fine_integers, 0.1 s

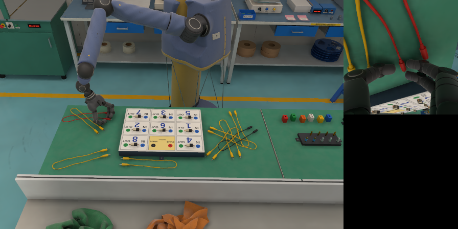R 53 -948 9, 36 23 -90, -25 96 14, 22, tips 0 -23 158, 15 21 160, -15 21 160. Base. Camera 1166 -1551 1194, -50 53 -68, 71 70 2
5272,-94790,861,-3081,27158,2695,2181,0,-2299,15834,1517,2139,15973,-1517,2126,15971,0,0,0

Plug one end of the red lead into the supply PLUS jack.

5271,-94797,878,-3088,27153,2686,1279,0,-1860,15834,1517,1745,15972,-1517,1731,15970,-6,10,3
